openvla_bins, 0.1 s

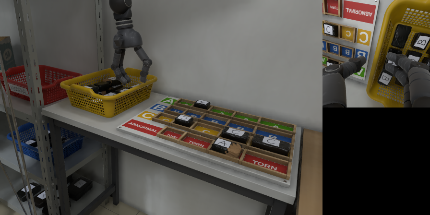R -102 -112 948, 14 94 32, -93 1 37, 49, tips 0 -37 177, 15 35 178, -15 35 178. Base. Camera 398, 5 -92 -39

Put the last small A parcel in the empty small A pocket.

119 124 137 125 138 130 82 128 128 128 128 128 128 128 128 128 128 128 128
